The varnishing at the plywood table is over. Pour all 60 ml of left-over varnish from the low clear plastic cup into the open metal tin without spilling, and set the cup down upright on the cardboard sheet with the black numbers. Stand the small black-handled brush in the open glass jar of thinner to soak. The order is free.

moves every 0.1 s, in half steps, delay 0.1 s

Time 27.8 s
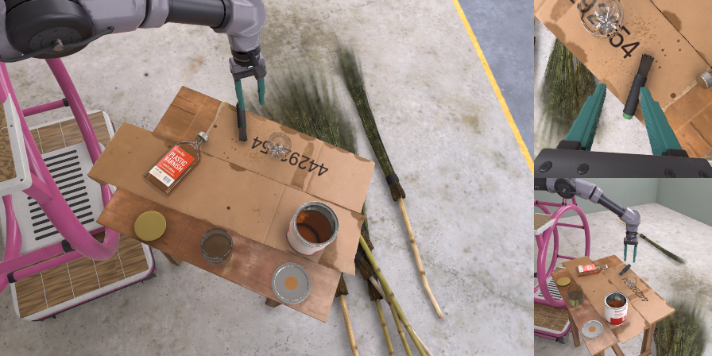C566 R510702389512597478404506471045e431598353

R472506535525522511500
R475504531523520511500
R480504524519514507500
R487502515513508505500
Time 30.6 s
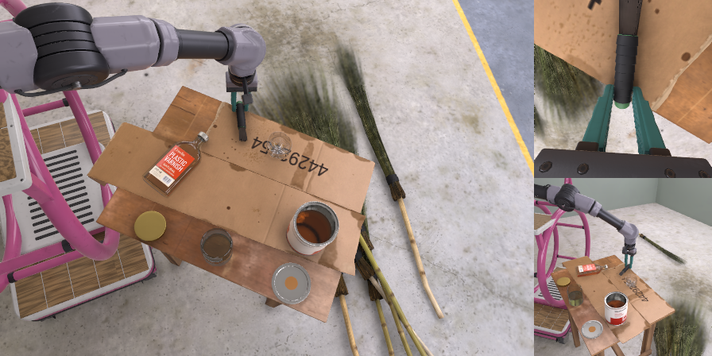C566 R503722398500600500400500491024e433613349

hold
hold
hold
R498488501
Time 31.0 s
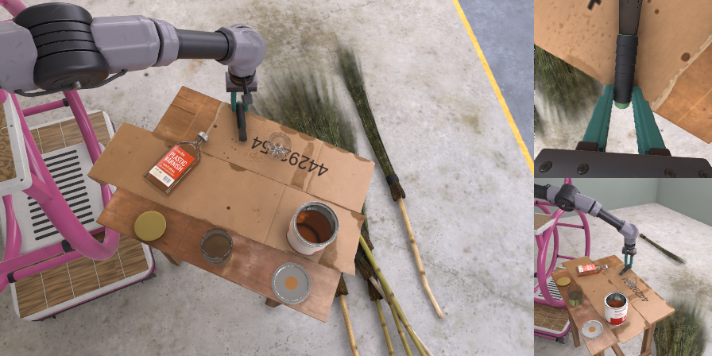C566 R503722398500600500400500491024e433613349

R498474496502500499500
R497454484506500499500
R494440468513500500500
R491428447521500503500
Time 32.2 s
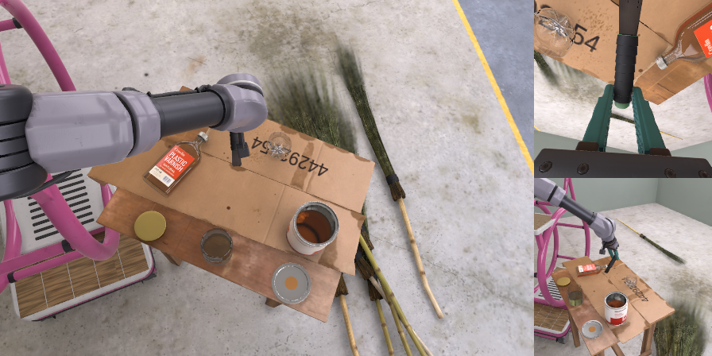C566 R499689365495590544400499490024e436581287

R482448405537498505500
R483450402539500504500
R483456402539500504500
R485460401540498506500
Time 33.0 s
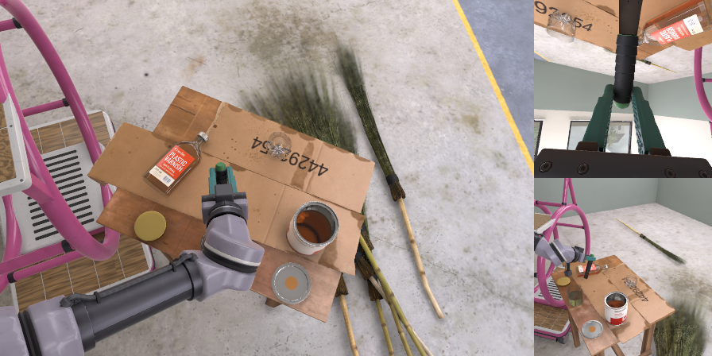C566 R493671323490552585401500488024e415600238

R486486412535500504500
R489492433526500503500
R493494457519498502500
R496496482
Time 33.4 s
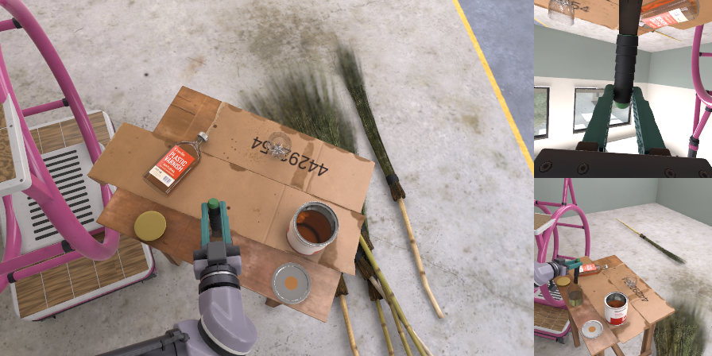C566 R490668304489530595401500488024e408613231

hold
hold
hold
hold
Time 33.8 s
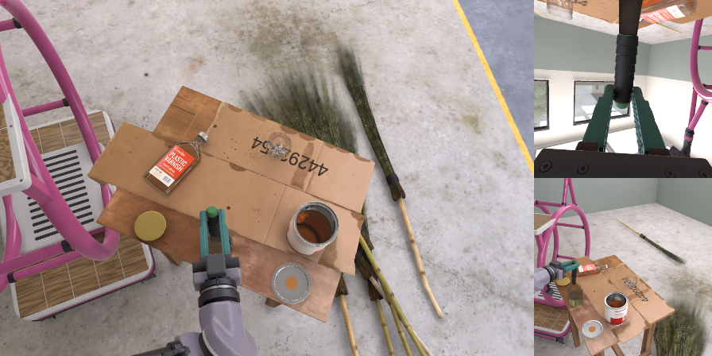C566 R490668302488526596401500487024e408615231

hold
R500498504
hold
hold
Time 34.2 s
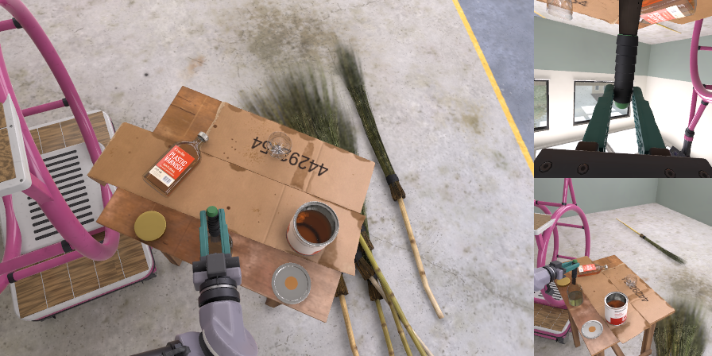C566 R490668302488526596401500487024e408615231

hold
R498508501
R498520501
R498538501
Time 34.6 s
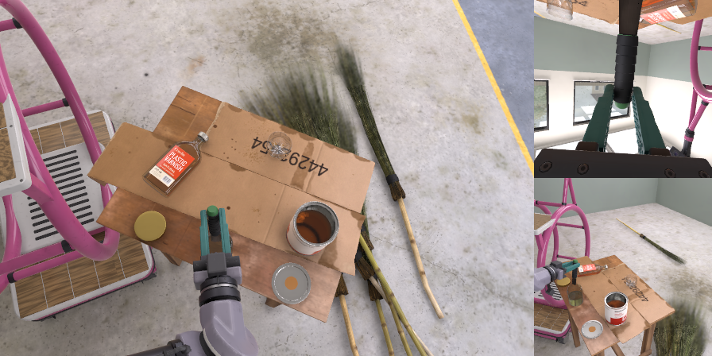C566 R490669302488526596401500487024e409616231

R500552500
R499564498
R499570498
R499566498
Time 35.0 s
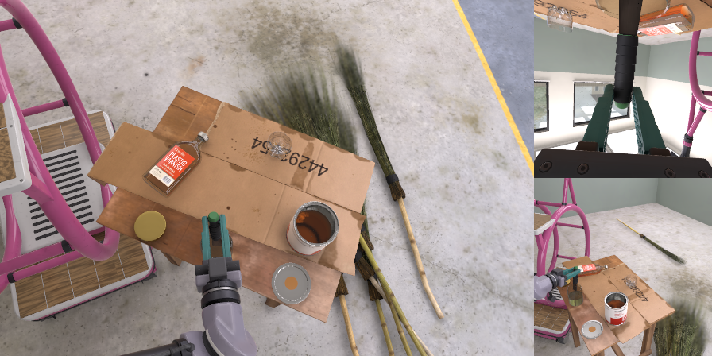C566 R490679302488526596401500487024e410622234

R499560498
R499548498
R498534501
R498522501
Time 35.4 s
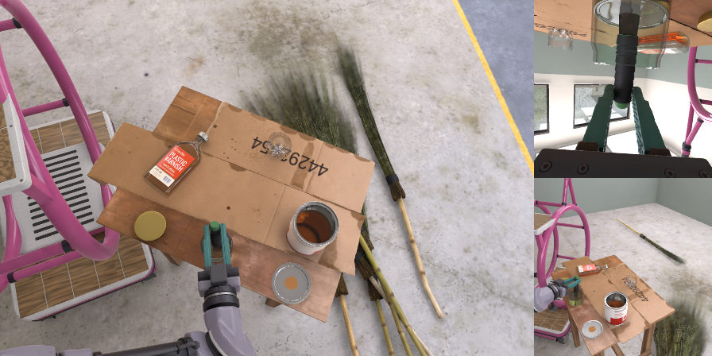C566 R490693301488525596401500487024e412631238

R498512501
R498504501
hold
hold
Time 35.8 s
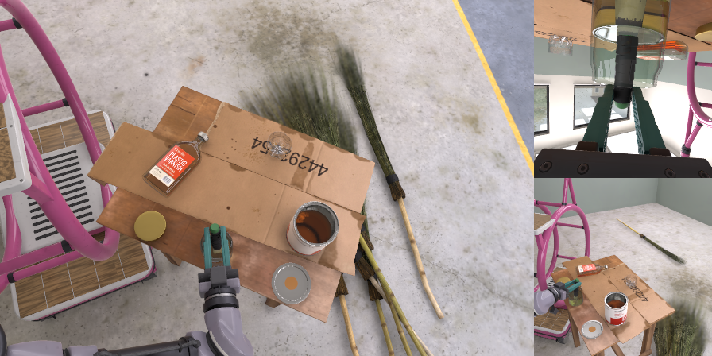C566 R490696301488526596401500487024e413633240

R499498503500500500518
hold
hold
hold
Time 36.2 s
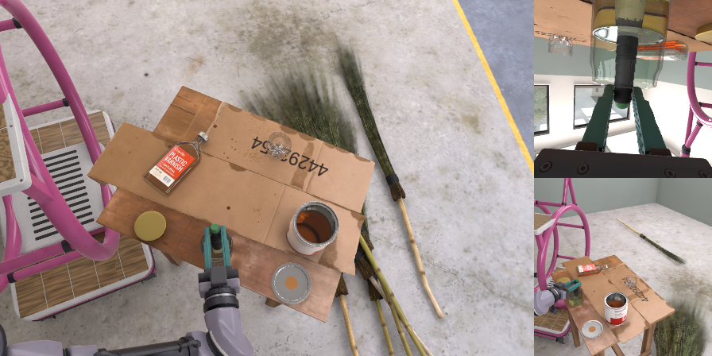C566 R490696301488526596401500487038e413634240

R498494496
R499490489
R502478475500500500504
R505464463
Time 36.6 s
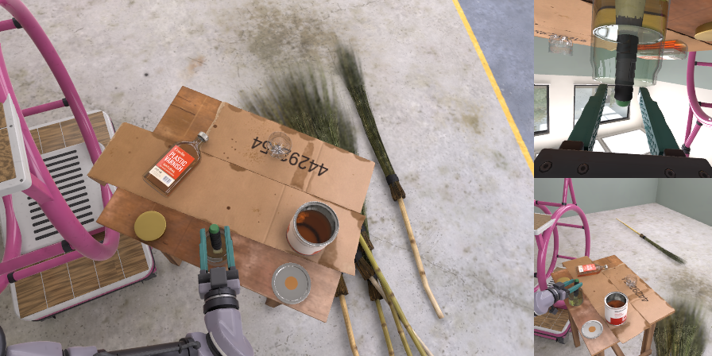C566 R490695300488526596401500487042e412633240

R505446454500500500513
R505428454
R503418459500500500516e488456475
R502414466e486456475
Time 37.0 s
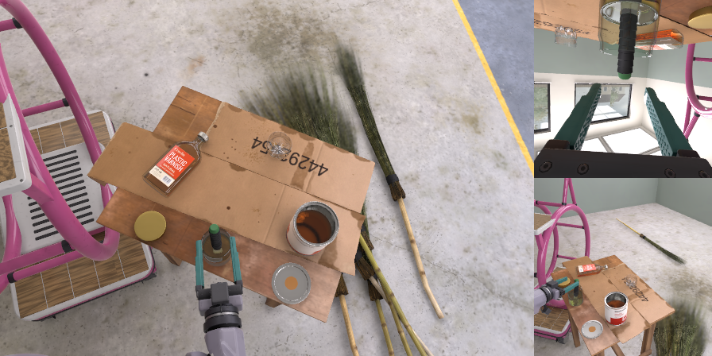C566 R492685291488526596401500487059e412627237

R501426473500500500505
R501446482
R501468493
hold
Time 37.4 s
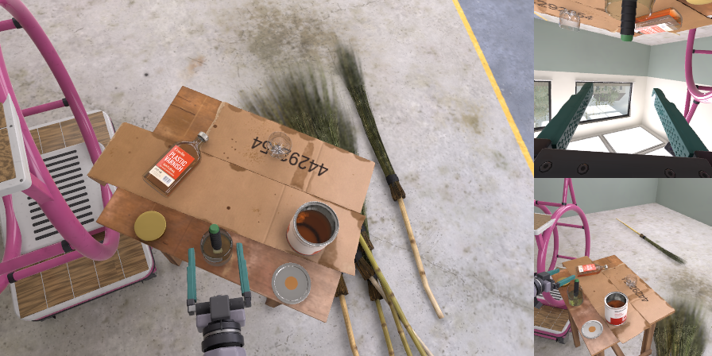C566 R492671285488526596401500488080e410619233

R500494500
hold
hold
hold
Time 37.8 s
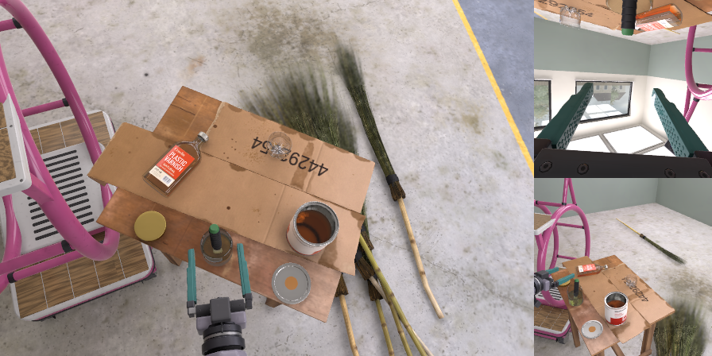C566 R492669284488526596401500488080e410618233

hold
hold
hold
hold
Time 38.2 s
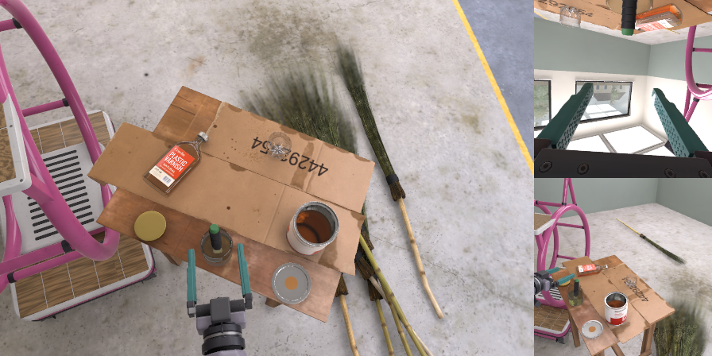C566 R492669284488526596401500487080e410618233

hold
hold
hold
hold
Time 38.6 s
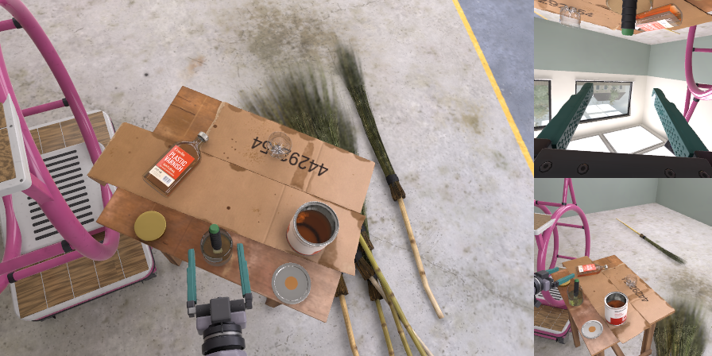C566 R492669284488526596401500487080e410618233

hold
hold
hold
hold
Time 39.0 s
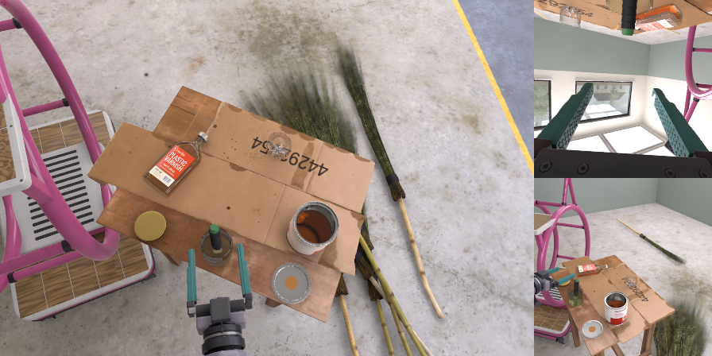C566 R492669284488526596401500487080e410618233

hold
hold
hold
hold
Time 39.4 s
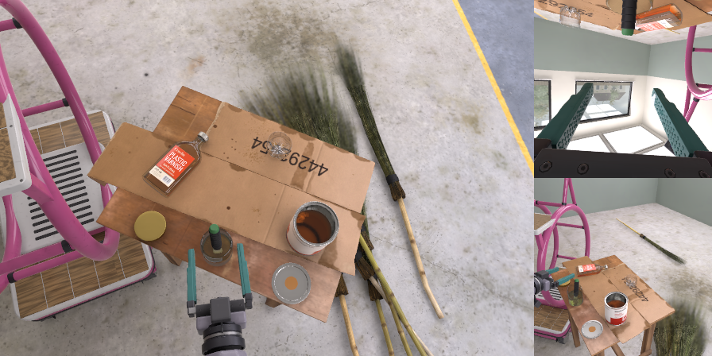C566 R492669284488526596401500487080e410618233

done
